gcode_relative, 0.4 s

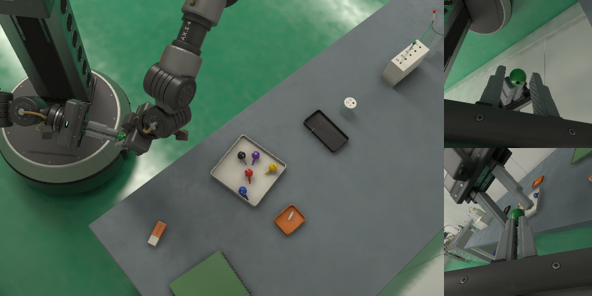R 415 375 139, 16 98 -9, 79 -19 -58, 5. L 423 404 145, -9 -56 -82, 98 -20 3, 35. Camera 928 605 1246, -42 3 -91, -7 100 7

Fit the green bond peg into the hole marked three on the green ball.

T1 G91 G1 X-0.9 Y1.0 Z2.7 A6.7 B39.6 C-1.1 S0.0
T2 G91 G1 X0.5 Y0.0 Z-0.2 A-3.9 B2.2 C1.7 S35.0
